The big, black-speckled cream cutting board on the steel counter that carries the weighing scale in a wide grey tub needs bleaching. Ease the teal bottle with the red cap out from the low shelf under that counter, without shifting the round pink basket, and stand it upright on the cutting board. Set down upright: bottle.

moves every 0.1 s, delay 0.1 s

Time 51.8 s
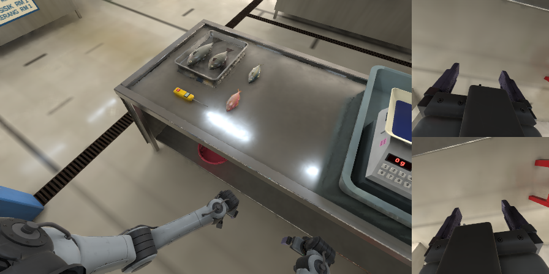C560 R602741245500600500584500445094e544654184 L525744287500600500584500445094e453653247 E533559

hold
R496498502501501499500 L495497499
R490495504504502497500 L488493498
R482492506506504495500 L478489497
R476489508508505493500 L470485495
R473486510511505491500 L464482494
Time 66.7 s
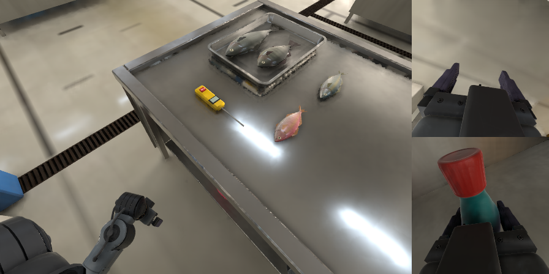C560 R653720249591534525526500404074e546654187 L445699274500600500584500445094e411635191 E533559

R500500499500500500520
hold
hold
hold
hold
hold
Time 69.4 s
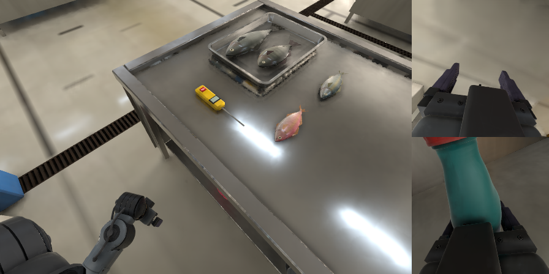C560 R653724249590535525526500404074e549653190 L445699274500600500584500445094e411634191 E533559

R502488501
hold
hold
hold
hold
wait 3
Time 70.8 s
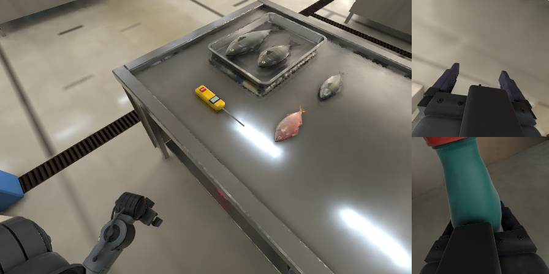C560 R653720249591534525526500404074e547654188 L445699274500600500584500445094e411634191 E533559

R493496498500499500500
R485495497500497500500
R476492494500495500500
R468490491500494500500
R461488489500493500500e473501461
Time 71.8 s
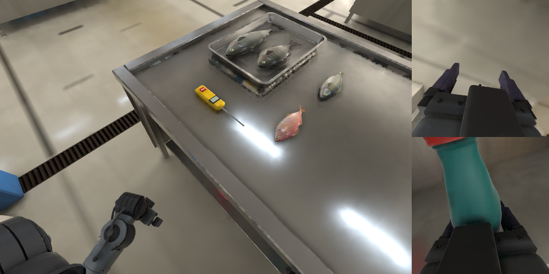C560 R620711241583535544547500412074e525653158 L445699274500600500584500445094e411635191 E533559

R454485489500491500500
R454485489500491499500
R454485488500490499500
R454486488501490500500
R454486488501491500500
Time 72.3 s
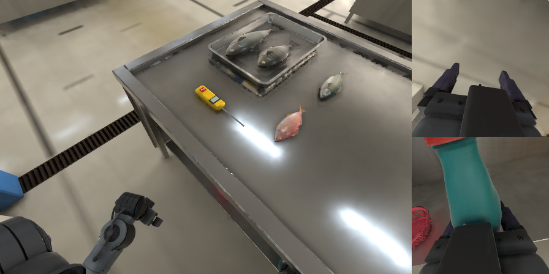C560 R593703234573535558562500422074e512642137 L445699274500600500584500445094e411635191 E533559

R453485489500491499500
R453485489500490499500
R452486488500490500500
R453486488500491500500
R455487488500491500500
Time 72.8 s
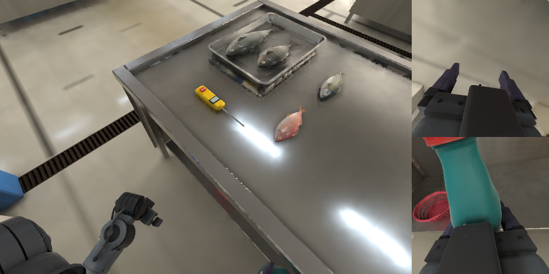C560 R566696227562535571575500434074e505628121 L445699274500600500584500445094e411635191 E533559

R460488490501492500500
R467489492501494500500
R474492494500495500500
R482494496500496500500
R491496498
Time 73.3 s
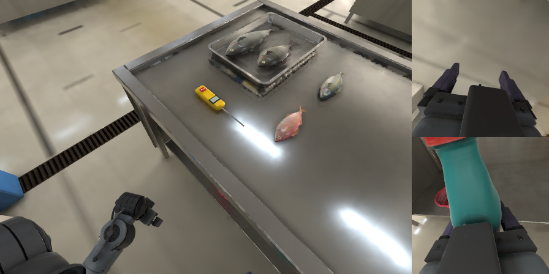C560 R547690222552534578583500444074e503616111 L445699274500600500584500445094e411635191 E533559

hold
hold
hold
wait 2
R499499499
hold
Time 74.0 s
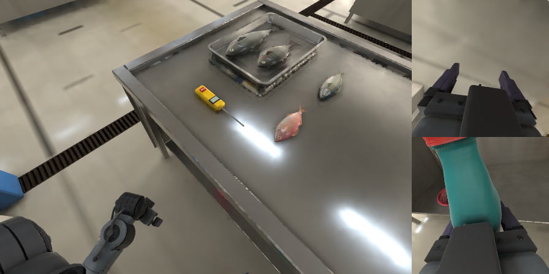C560 R545690222552534578584500445074e503615111 L445699274500600500584500445094e411635191 E533559

hold
hold
R500498500 L501499500
R500495500 L501497500
R500492500e502493498 L500494500e501494500
R500489500e502489499 L500490500e502488499
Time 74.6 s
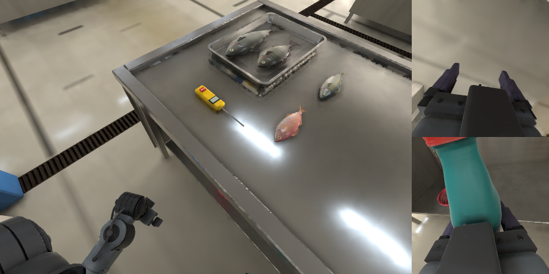C560 R545689222552534578583500445074e503614110 L445698274500600500584500445094e411635191 E533559

R501486500e501486500 L501488500e501486500
R501484500e500483500 L501485500e500484500
R500481500e500480499 L500482501e500481500
R500478500e500478499 L500479500e500480500
R500475499e500477498 L500477500e499480500
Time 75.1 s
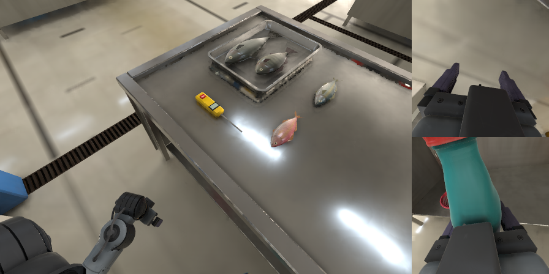C560 R545690222552534578584500445074e504616110 L445699275500600500584500445094e411636191 E533559

R500474499e500476497 L500475500e498480500
R500476500e500477498 L500477500e499480500
R500478500e500479500 L500480500e500480500
R500478500e500478499 L501480500e500480500
R500478500e500478499 L501480500e500480500
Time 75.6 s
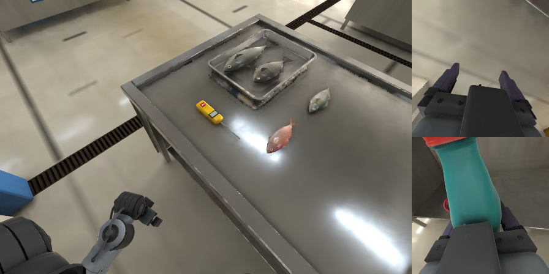C560 R545688222552534578584500445074e504615110 L445697274500600500584500445094e411635191 E533559

R500478500e500479499 L500480500e500480500
R500480500e500480500 L500481500e500481500
R501481500e499480500 L501482500e500481500
R501479500e499479500 L501481500e500480500
R500478500e500479499 L500480500e500480500
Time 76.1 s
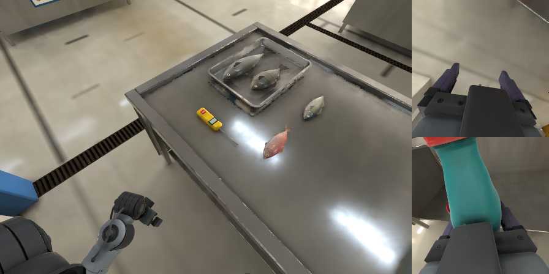C560 R545688222552534578584500445074e504615110 L445697274500600500584500445094e411635191 E533559

R500480500e500480499 L500481500e500481500
R500480500e500480500 L500482500e500481500
R500478500e500479499 L501480500e500480500
R500478500e500479499 L501479501e500480500
R500479500e500479499 L500480500e500480500
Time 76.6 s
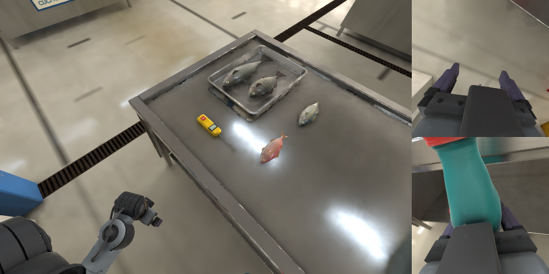C560 R545688222552534578583500445074e504615110 L445697274500600500584500445094e411635191 E533559

R500480500e500479500 L500481500e500480500
R500478500e500478499 L500480500e500480500
R501478500e500478499 L500479500e500480500
R501479500e500479499 L501480500e500480500
R500480499e500479500 L501481500e501480500
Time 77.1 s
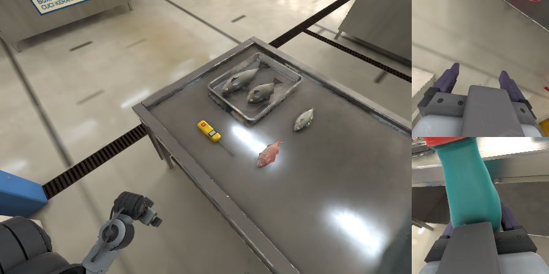C560 R545688222552534578584500445074e504615110 L445697274500600500584500445094e411635191 E533559

R500478499e500478499 L500480500e500480500
R500478500e500479499 L500480500e500480500
R500478500e500479499 L500480500e500480500
R500479500e500479500 L501481500e500480500
R500479500e500479500 L501480500e500480500
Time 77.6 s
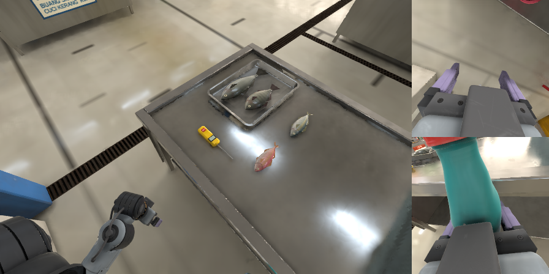C560 R545688222552534578583500445074e504615110 L445697274500600500584500445094e411635191 E533559

R500479500e500479499 L500479500e500480500
R500478500e500479499 L500479501e500480500
R500479500e500479499 L500481500e500480500
R501479500e500479500 L500481500e501480500
R501479500e500479500 L500480500e500480500
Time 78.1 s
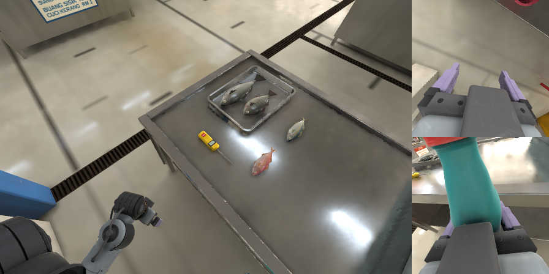C560 R545688222552534578584500445074e504615110 L445697274500600500584500445094e411635191 E533559

R500478500e500479499 L501480500e500480500
R500478500e500478499 L501479500e500480500
R500478500e499478499 L500479500e500480500
R500479499e500479499 L500481500e500480500
R500479499e500479499 L500481500e500480500
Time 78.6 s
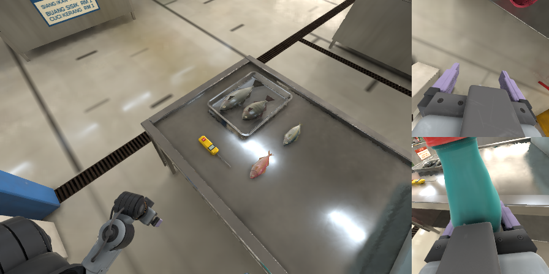C560 R545688222552534578584500445074e504615110 L445697274500600500584500445094e411635191 E533559

R500480500e500480500 L501482500e501480500
R500483500e500481501 L501484500e502480500
R500486500e500484501 L500487501e502482500
R500489500e500488500 L500490500e501488500
R500492500e500493500 L500493500e500493500
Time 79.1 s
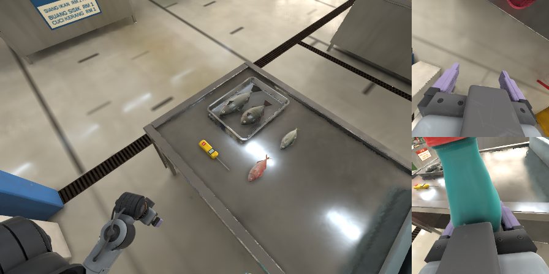C560 R545690222552534578583500445074e504615110 L445699275500600500584500445094e411635191 E533559

Re500496499 L500496500
R500497500
hold
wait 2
R500496499 L500497500
R500491500e499491499 L500493500e500493500
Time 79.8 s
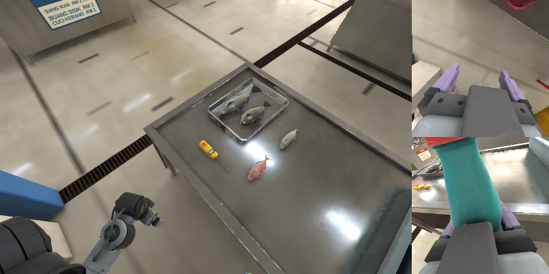C560 R545690222552534578583500445074e504615110 L445699274500600500584500445094e411635191 E533559

R500485500e499485500 L500487500e501486500
R501480500e500480500 L501481500e501481500
R501476500e500477498 L501477500e499480500
R500473500e500476497 L500474500e498479501
R499475500e500477498 L500477500e499480500
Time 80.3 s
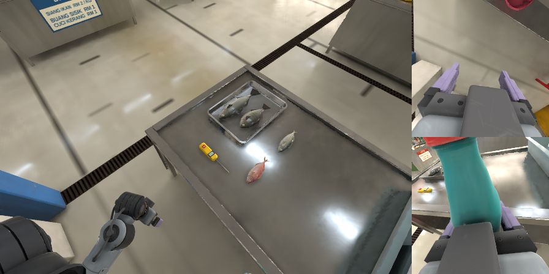C560 R545689222552534578584500445074e504614110 L445698274500600500584500445094e411634191 E533559

R500478500e500479499 L500480500e500481500
R501481500e500480500 L500482500e500481500
R500480500e500480500 L501482500e500480500
R500479500e500479499 L501481500e500480500
R500478500e500479499 L500480500e500480500
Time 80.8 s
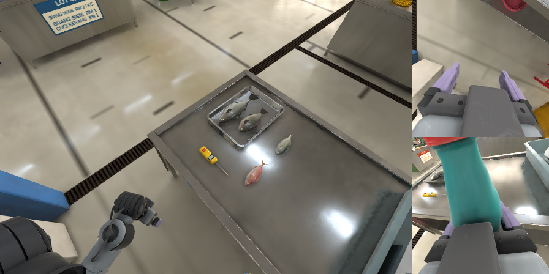C560 R545689222552534578584500445074e504614110 L445697274500600500584500445094e411634191 E533559

R500478499e500478499 L500479500e500480500
R500479499e500478499 L500480500e501480500
R500478500e500479499 L500480500e500480500
R500478500e500479499 L501480500e500481500
R500480500e500480500 L501481500e500481500
